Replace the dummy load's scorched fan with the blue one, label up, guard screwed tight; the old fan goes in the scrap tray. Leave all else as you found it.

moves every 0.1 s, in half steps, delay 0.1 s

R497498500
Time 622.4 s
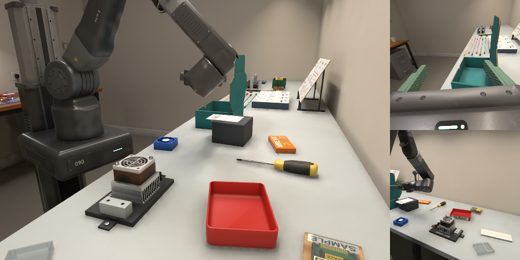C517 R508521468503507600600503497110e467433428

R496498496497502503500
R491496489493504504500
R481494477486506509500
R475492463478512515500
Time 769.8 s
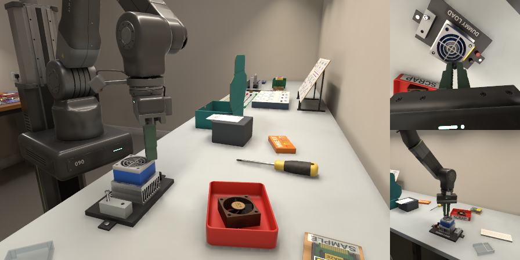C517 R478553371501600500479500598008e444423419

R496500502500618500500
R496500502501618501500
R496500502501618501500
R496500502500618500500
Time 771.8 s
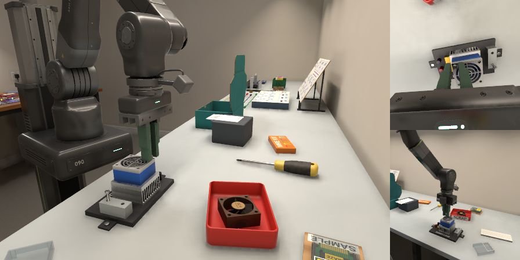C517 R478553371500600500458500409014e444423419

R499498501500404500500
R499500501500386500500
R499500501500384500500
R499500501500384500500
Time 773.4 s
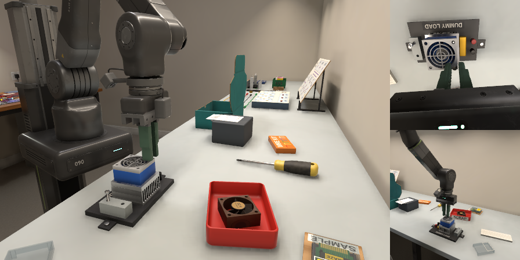C517 R478553372500600500520500598014e444423420

R499500501500384500500
R500500500500382500500
R500498500500382500500
R499498501500384500500
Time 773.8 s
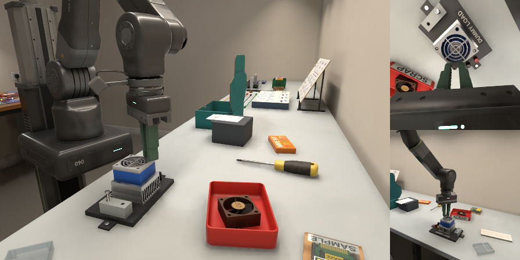C517 R478554371500600500436500577014e444423419

R499498501500384500500
R499500501500384500500
R497500500500384500500
R497498500500382500500
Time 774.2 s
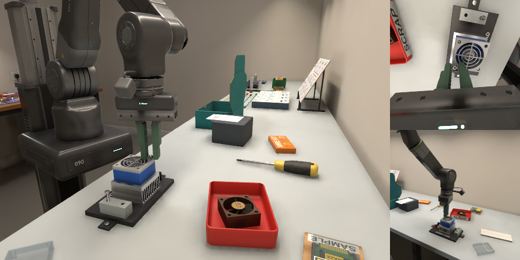C517 R478554371500600501401500511014e444423419

R499498501500390500486
R499498501500426500500
R499500501500466500500
hold
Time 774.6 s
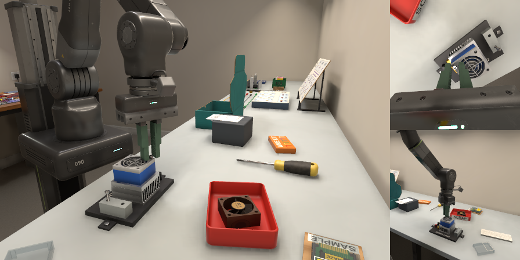C517 R478553371499600500422499438012e444423419

hold
hold
hold
R499500501499550499500
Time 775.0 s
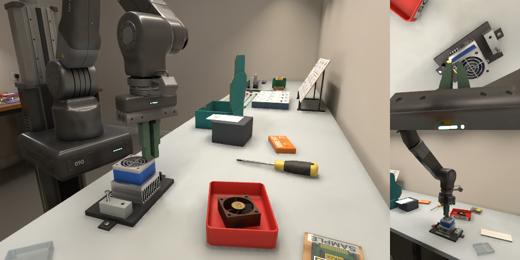C517 R478553371499600500423500436008e444423419

R499500501499600499500
R499500501500616500500
R497500500500616500500
R497500500500616500500
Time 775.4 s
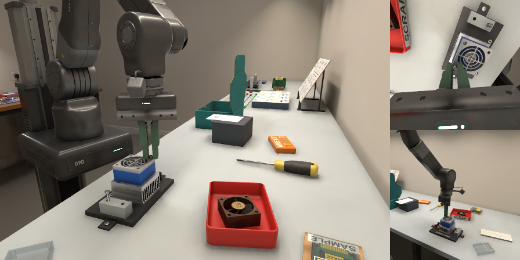C517 R478553372500600500400500501008e444423419

R497500500500618500500
R497498500500618500500
R496498502500618500500
R496498502500618500500
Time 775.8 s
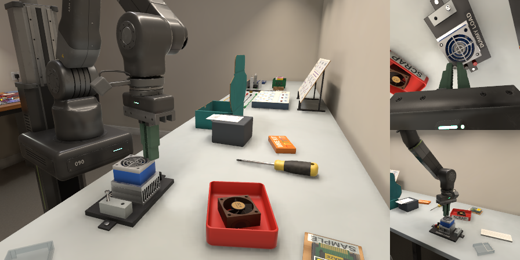C517 R478553371500600500438500579008e444423419

R496498502500618500500
R496498502500618500500
R496498502500618500500
R496498502501618501500
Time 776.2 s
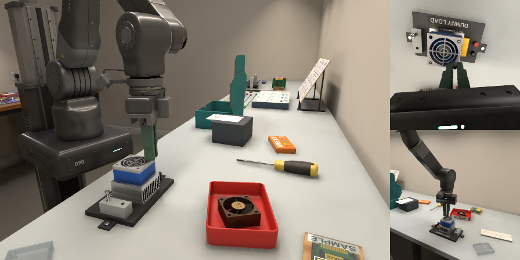C517 R478554371501600500512500599008e444423419

R496498502501618501500
R494498503500618500500
R496498504500616500500
R496498504501616501500
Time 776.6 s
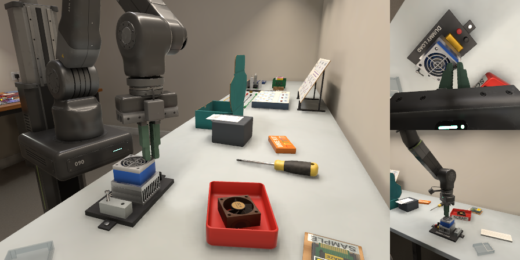C517 R478554371501600499590500543008e444423420

R496498504501618501500
R497498503500618500500
R497498503500618500500
R497498503500618500500
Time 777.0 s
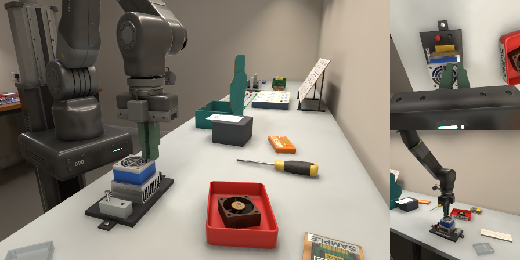C517 R478554371500600499590500456008e444423419

R497498503500618500500
R497498503500618500500
R497498503500618500500
R497498503500618500500
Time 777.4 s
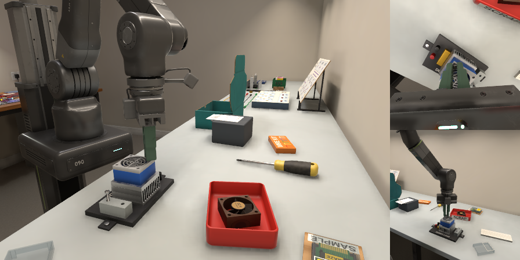C517 R478554371499600500522500402008e444423419

R499498501500610500510
R499498501500574500506
R499498501500532500500
R499498501500504500500
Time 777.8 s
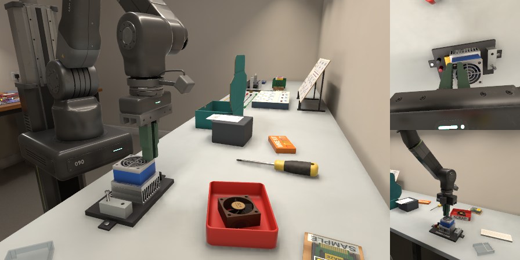C517 R478554371499600500456500410008e444423419

R499498501500484500500
R499498501500444500500
R499498501500404500500
R499500501500386500500
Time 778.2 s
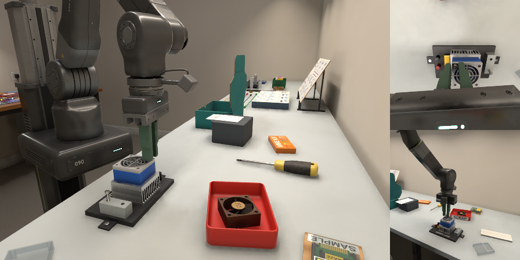C517 R478553371499600500483500401014e444423419

R499500501500384500500
R499498501501384499500
R499498501501382499500
R500498500500382500500
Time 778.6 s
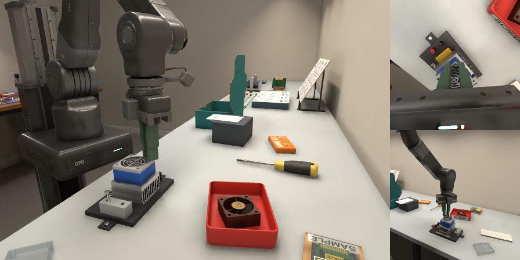C517 R478553371500600500566500425014e444423419

R500500500500384500500
R499500501500384500500
R499498501500384500500
R499498501500384500500
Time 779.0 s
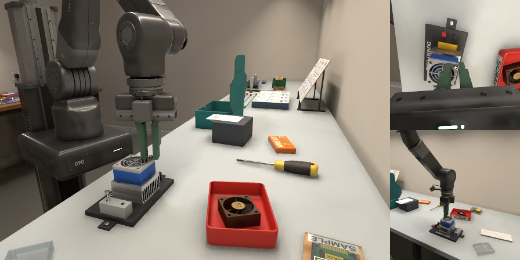C517 R478554371500600500600500504014e444423419

R499498501500384500500
R499500501500382500500
R499500501500382500500
R499498501500384500500
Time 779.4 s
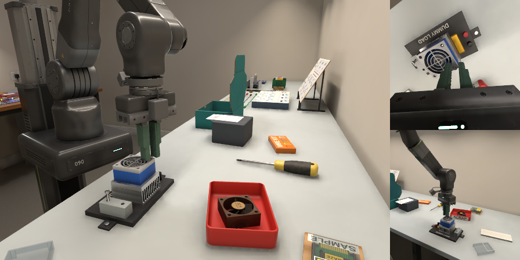C517 R478554371500600500560500580014e444423420

R499498501500384500500
R499498501500384500500
R499500501500384500500
R499500501500382500500
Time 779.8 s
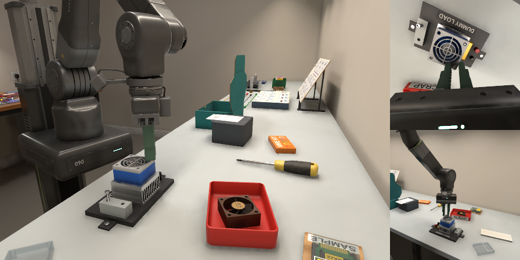C517 R478553372500600500476500597014e444423419

R499498501500382500500
R499498501500384500500
R499498501500384500500
R500500500500384500500
